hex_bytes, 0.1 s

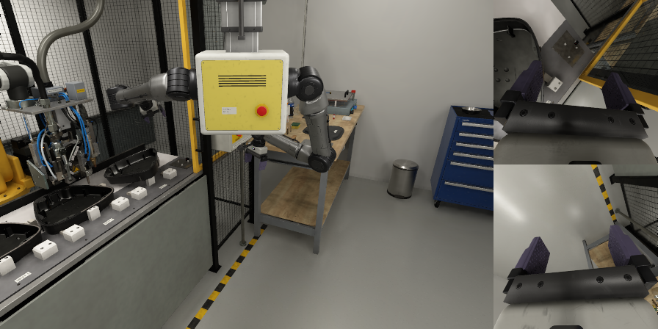R 37 626 1402, -14 99 0, -66 -10 75, 94. L -548 470 1754, 20 77 61, 94 -33 11, 94. Base. Camera 837, 0 41 91, 100 1 0

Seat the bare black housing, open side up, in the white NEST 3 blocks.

80080080080080080000082179D7D18887CF7C0000800800800
